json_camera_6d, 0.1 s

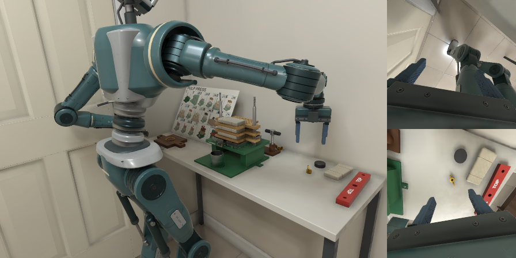R 422 39 900, 6 96 28, 93 5 -37, 74. L -264 172 1253, 11 97 20, 82 3 -57, 110. Base. Camera 1239, -7 -95 -30
{"right": {"position": [0.422, 0.039, 0.900], "rotation": [0.366, -0.282, 0.887, 0.929, 0.052, -0.367], "gripper": 0.074}, "left": {"position": [-0.264, 0.172, 1.253], "rotation": [0.560, -0.227, 0.797, 0.821, 0.026, -0.570], "gripper": 0.110}, "base": [0.000, 0.000, 0.000]}

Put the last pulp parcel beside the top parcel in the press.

{"right": {"position": [0.458, 0.073, 0.890], "rotation": [0.597, -0.266, 0.757, 0.800, 0.125, -0.587], "gripper": 0.074}, "left": {"position": [-0.264, 0.172, 1.253], "rotation": [0.560, -0.228, 0.797, 0.821, 0.024, -0.570], "gripper": 0.110}, "base": [0.000, 0.000, 0.000]}
